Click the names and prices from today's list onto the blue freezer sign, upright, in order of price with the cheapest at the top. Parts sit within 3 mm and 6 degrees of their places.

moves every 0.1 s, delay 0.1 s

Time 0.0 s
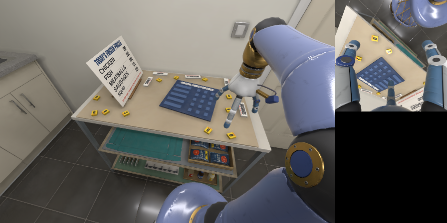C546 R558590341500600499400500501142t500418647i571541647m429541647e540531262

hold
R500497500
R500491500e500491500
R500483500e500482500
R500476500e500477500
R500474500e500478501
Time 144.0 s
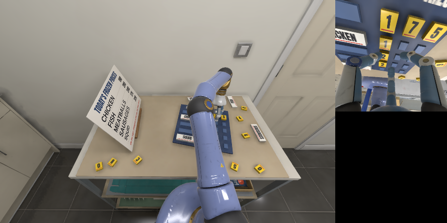C546 R568650384491594467589493455044t500469646i527516646m477514645e527584338

R537493483511459509500
R535496482510458508500m498501500
R535499483510457507500
R535501483510457505500
R536502482510457504500
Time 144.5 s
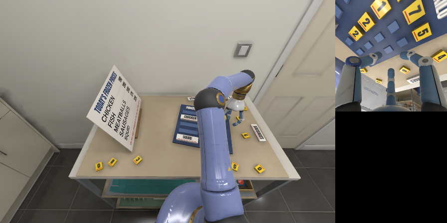C546 R587647375494598481595511528047t500468646i527516647m473516647e532571332

R537505482509457502500e519483488
R538509482508459501500e521487490
R535513484507463500500e522491491
R530516486506469500500e520494493
R518515491504480499500
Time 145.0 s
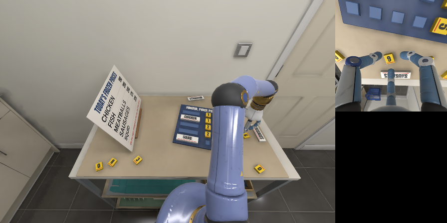C546 R606651366498600495549505587048t500468646i527516647m472516646e543563326

R508512496503489499500
R502507498501495499500
R501503499500498500500
R500501500500499500500
hold
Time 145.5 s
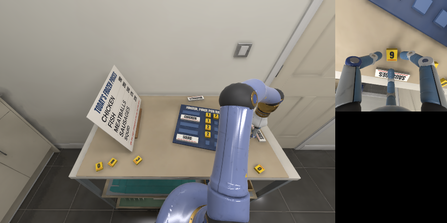C546 R611657364499600499530501595048t500468646i527516647m472516646e547563325

hold
hold
R500507501
R500514501
R500515501
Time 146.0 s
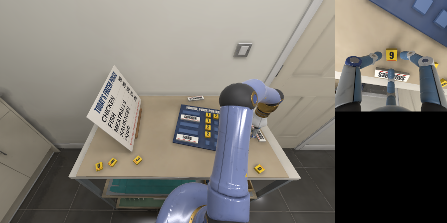C546 R611658364499600499529501596048t500468646i527516647m472516646e547563325

R500511500t500502501i498499500m502499500
R500507500t500501500i496498499m503498499
R500505500t500505499i492495498m507496498
Rt500501500i499499500m501500500
Rt500504499i497498499m503498499
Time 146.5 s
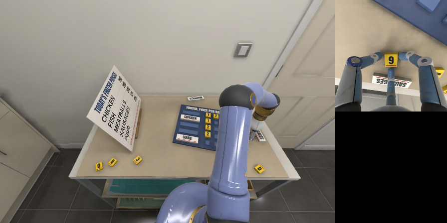C546 R611664364499600499529501596041t500470646i524514646m475514646e548565327

Rt500501501i499500501m500500501
Rt500506501i497498501m505497501
Rt500510501m508495501
Rt500501500i499500500m505497501
Rt500502498i494497497m502499498
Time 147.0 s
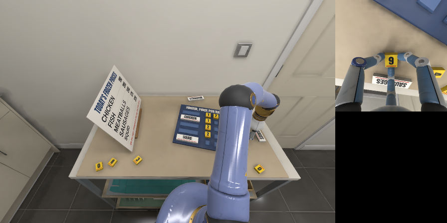C546 R611664364499600499529501596033t500476648i522513647m479512647e548565327

Rt500505496i489493494m506496495
Rt500507497
Rt500507497i491493496m506497497
hold
Rt500507497m506498498
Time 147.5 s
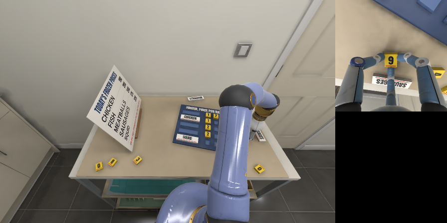C546 R611664364499600499529501596031t500476646i519512646m481511645e548565327

hold
R500499500t500507497i491492496
R500492500
R499484501501502500500
R495478503501511500500m506497498
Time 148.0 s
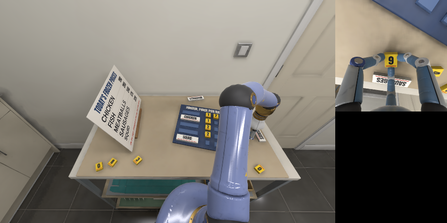C546 R611662364499600499530501595030t500476646i520512646m481511645e548565326

R489475506500522500500
R481478512500532500500e478500502
R474482516500539500500i491491495
R472487517500542500500
R472491517500542500500
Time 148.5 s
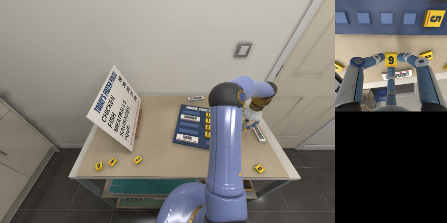C546 R602650370500600500573500568030t500476646i520512646m481511645e539562326

R473494516500542501500
R473496516500543501500e476511507
R473498515500543500500
R471501516500542500500
R471503516500542500500
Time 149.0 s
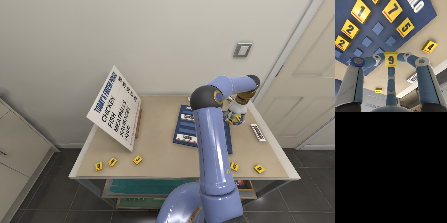C546 R588648378500600499600500497030t500475646i520511646m481511645e527567329

R471506516500541500500
R472511515500537500500e480517506
R476514512500531501500e483517505
R486513508500521501500e490513504
R494511503500512500500
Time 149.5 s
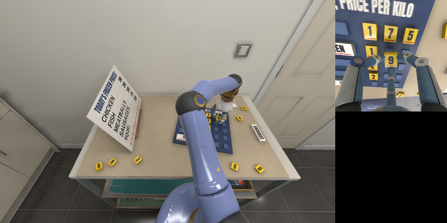C546 R574653386500600499577499436030t500475646i520511646m481511645e516575331

R498507501t500508497i491490495m505498498
R500503500501502500500
hold
hold
R499500500
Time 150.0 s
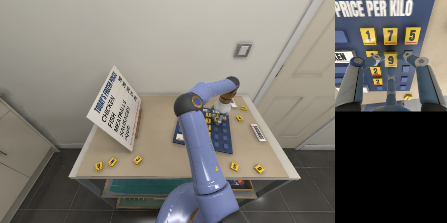C546 R574656387500600499572500430030t500475646i520511646m481511645e515577332

hold
hold
hold
R500504499502501500500i491491495m504498498
R499508498503502499500
R499508497502501499500
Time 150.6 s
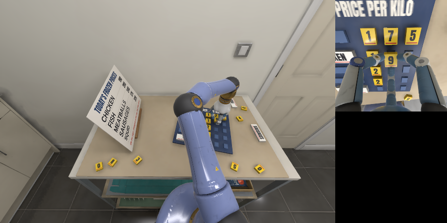C546 R573656386500600501572500430030t500475646i520511646m481511645e514577332

R500507499
R500506500
R500505500m503498499
R500504500
R500504500t501507498i493492496m501499500
